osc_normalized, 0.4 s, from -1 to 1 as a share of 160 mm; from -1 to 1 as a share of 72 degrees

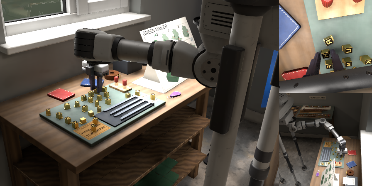R 843 -99 41, 0 1 -100, -99 -13 0, 28. Base. Camera -117 678 618, 60 -67 -44, -73 -68 3

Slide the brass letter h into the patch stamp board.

[-0.004, 0.004, -0.001, -0.003, -0.002, 0.000, 0.99, 0.000, 0.000, 0.000]
